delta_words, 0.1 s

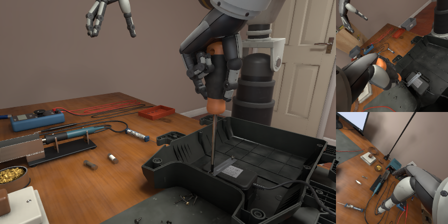R -127 -26 537, 0 100 0, -77 0 -63, 81, tips 13 -10 103, 18 89 104, 3 90 105, -11 90 102, -24 88 86. L 73 66 302, 15 99 2, 56 -7 -82, 20, tips 12 -24 104, 20 -55 105, 6 -57 104, -9 -36 47, -18 -35 43. Camera 254, 0 30 95, 100 -1 0

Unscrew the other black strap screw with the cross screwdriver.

R down 1 tipaway 0 L right 1 down 9 tipaway 0 close 15t501480493i498508498m499508497r500500500l500500500
